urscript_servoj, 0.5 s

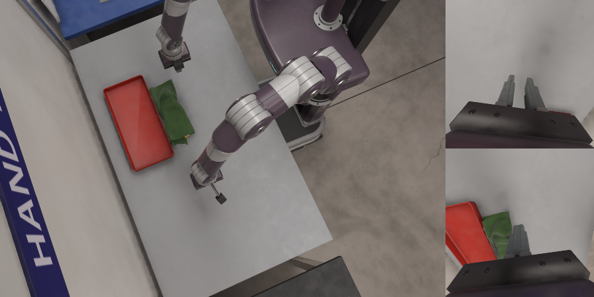R joints -12 34 29 98 -1 19 -77, 422 -114 124, 0 0 -100, -100 0 0, 0. L joints 15 48 25 82 0 26 -105, 472 296 84, 0 0 -100, 100 0 0, 24. Torso joints 795. Base. Camera 485 502 1462, -7 -21 -98, -93 38 -1
servoj([-0.2101, 0.5927, 0.4993, 1.7098, -0.0102, 0.3369, -1.3486]) # right
rq_move(255) # right
servoj([0.2589, 0.8401, 0.4337, 1.4262, 0.0028, 0.4467, -1.8336]) # left
rq_move(189) # left
set_torso([0.795])
set_base([0.000, 0.000, 0.0000])

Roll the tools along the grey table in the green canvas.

servoj([-0.2093, 0.5952, 0.4979, 1.7066, -0.0093, 0.3394, -1.3503]) # right
rq_move(246) # right
servoj([0.2581, 0.8430, 0.4323, 1.4233, 0.0021, 0.4485, -1.8323]) # left
set_base([-0.031, -0.025, -0.0024])
